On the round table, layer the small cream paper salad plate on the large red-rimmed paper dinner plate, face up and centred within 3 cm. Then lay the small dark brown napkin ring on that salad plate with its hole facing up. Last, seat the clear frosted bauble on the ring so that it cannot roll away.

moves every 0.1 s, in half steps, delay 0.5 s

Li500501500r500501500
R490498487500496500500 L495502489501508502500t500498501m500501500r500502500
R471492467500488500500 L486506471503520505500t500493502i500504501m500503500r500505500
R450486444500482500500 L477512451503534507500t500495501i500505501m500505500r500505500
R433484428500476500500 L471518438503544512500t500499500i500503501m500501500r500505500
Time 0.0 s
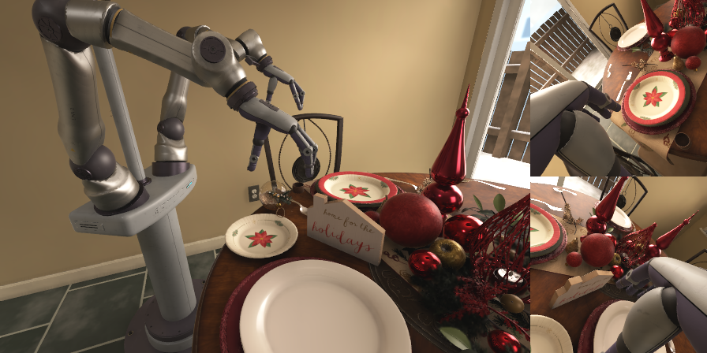C522 R504544378500600501598501481106t516488636i528615637m505616638r482616634 L512527489500600500402500519106t517512636i528385637m505384638r482384634

R423482415501470502500 L465524426506552513500t500492502i499507501m500503500r500505500
R420480409499468503500 L464528422508556512500t500498500i500502500m500503500r500502500
R417476408500468500500 L464534422509558514500t500496499i500503499m500509500r500505500
R416478409500468500500 L464538424510558513500t500498499i500502499m500505500r500505500
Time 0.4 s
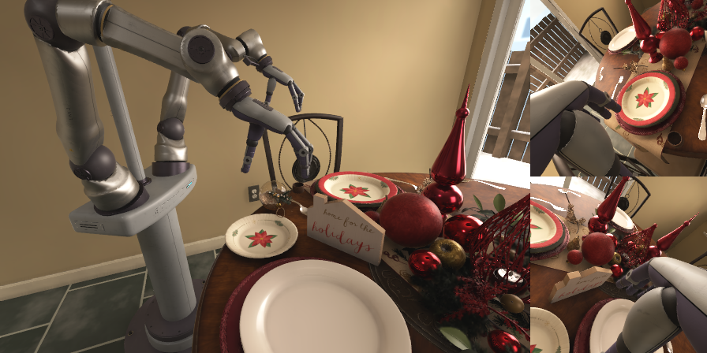C522 R498543371500600501599500489106t516488636i528615637m505616638r482616634 L509528483497600501406497533103t517507637i528389638m505387638r483388634

R417478408499466503500 L464542424511558510500t500494499i499508500m500509500r500505500
R416478407499466503500 L464546424512558507500t500493499i499505500m500505500r500505500
R416480407501468502500 L464546424512558507500t500490500i499509500m500510500r500505500
R416482407501468502500 L463548425514558507500t500497500i500504500m500505500r500505500
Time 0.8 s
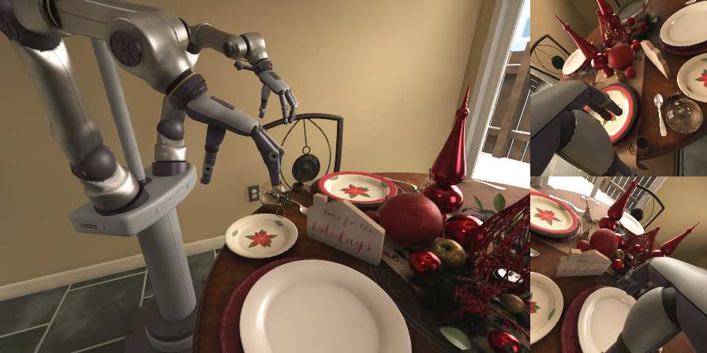C522 R480538352500600501599500511106t516488636i528615637m506616638r482616634 L500535467489599510428485567095t517504638i528393638m505392638r483393634

R423484415499472503500 L462550427515558504500t500497500i499508500m500505500r501509500
R432486426499476503500 L462550427514558502500t500497500m500505500r500505500
R446490441500480504500 L462550427514558502500t500491500i499509500m500510500r501509500
R459494455500484504500 L462552427515558499500t500490500i500505500m500505500r500505500
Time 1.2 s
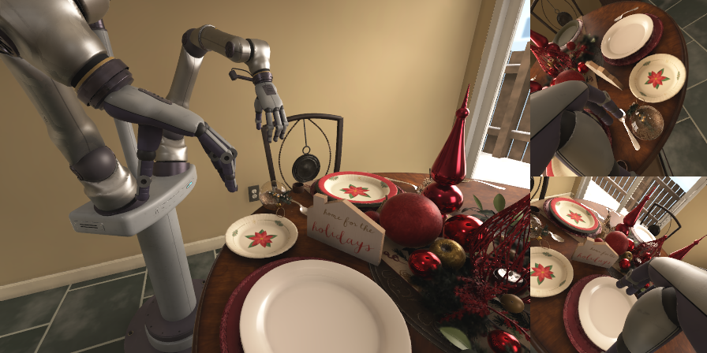C522 R462533332500600501594499535106t516488636i528615637m505616638r482616634 L492544451491596525465474590078t517495637i527401638m506401638r484400634

R475496474 L461552432514556496500t500490500i500505500m500505500r501510500
R490500487501498502500 L461554432514556496500t500492500i499506500m500506500r500505500
L462554434514556493500t500491500i499510500m500511500r500505500
L460556433514558491500t500495499i500505499m500503499r500505500
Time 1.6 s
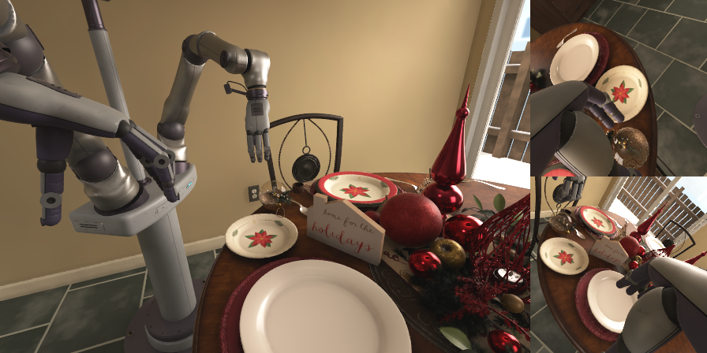C522 R448530315500600500585500553106t516488636i528615637m506616638r482616634 L484555435503593538507462592064t517490637i526409638m505409638r485408634

L459556435511558490500t501486497i499509498m500504499r501508500
L461556435511558490500t500498500i500505500m500504500r500504500
L461554436508556489500t499499501i500503501m500509501r500505500
L462556438507556488500t499500501i500502501m500504500r500505500
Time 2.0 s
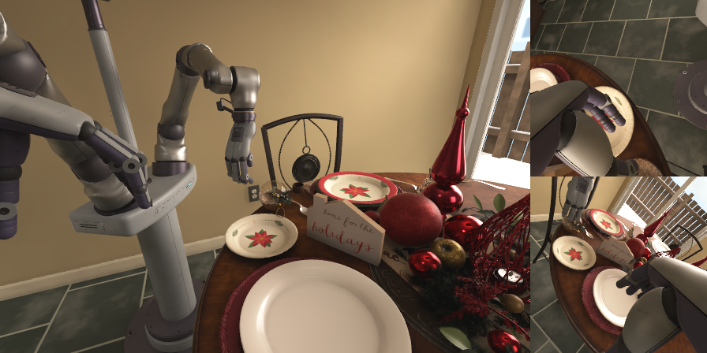C522 R444529312499600500583500556106t516488636i528615637m506616638r482616634 L476567420524587542543451576044t517478637i525418638m505418638r485416634

L466552445505552487500t499497500i500504500m500505500r500505500
L471544452504546489500i500502500m500501500r500504500
L478534462503536492500t501492498i500505499m500504499r500502500
L483526473501526493500t500499500i500501500m500501500
